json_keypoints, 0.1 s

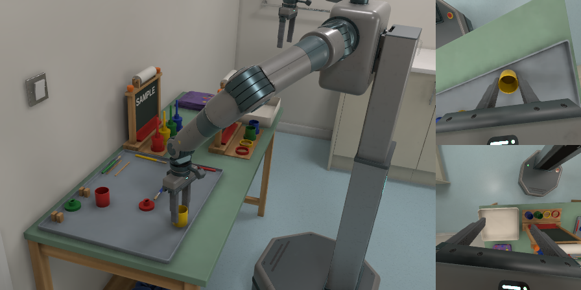R 424 -383 1190, 1 0 -100, 0 100 0, 128. L 395 605 805, 0 0 -100, 8 100 0, 49. Base. Camera -208 1606 1671, 38 -80 -46, -89 -46 6
{"right": {"points": [422.9, -382.7, 1310.0, 423.5, -457.1, 1190.3, 423.6, -309.1, 1189.7]}, "left": {"points": [395.9, 605.1, 925.4, 398.0, 639.2, 805.3, 392.8, 570.2, 805.5]}, "base": [0.0, 0.0, 0.000]}

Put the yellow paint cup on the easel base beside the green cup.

{"right": {"points": [422.4, -382.7, 1310.2, 423.1, -457.1, 1190.5, 423.2, -309.1, 1189.9]}, "left": {"points": [395.9, 594.3, 959.2, 398.2, 626.9, 839.1, 392.1, 560.8, 839.4]}, "base": [0.1, -0.1, 0.000]}
